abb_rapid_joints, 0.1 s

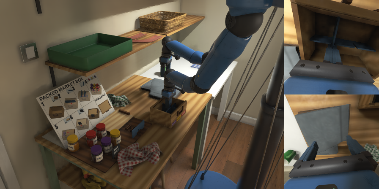R joints 16 22 82 0 -105 -16, 551 -347 177, 0 0 -100, 0 100 0, 94. L joints -43 24 58 0 -81 35, 435 -120 51, 0 0 -100, 14 99 0, 3. Torso joints 792. Base. Camera 33 1052 815, 39 -78 -48, -89 -45 0
T_ROB_R: MoveAbsJ [15.6,22.5,82.3,0.0,-104.8,-15.6], vmax, fine, tool0;
T_ROB_R: g_MoveTo 94.0;
T_ROB_L: MoveAbsJ [-43.3,23.7,57.7,0.1,-81.3,35.5], vmax, fine, tool0;
T_ROB_L: g_MoveTo 2.9;
Set_torso [791.8];
Set_base [0.0,0.0,0.0];

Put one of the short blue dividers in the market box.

T_ROB_L: MoveAbsJ [-43.3,23.9,56.8,0.1,-80.5,35.4], vmax, fine, tool0;
T_ROB_L: g_MoveTo 0.0;
